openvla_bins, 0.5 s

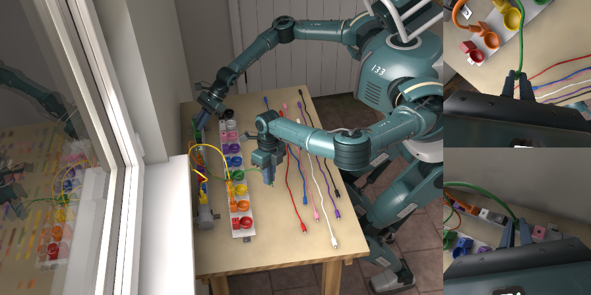R -85 -80 1736, -50 84 22, -57 -50 65, 12. L 150 99 1481, 7 83 55, 72 -42 55, 12. Base. Camera 1182, -11 -73 -67

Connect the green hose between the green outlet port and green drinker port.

128 128 128 128 128 128 0 110 105 133 174 76 148 0 128 128 128
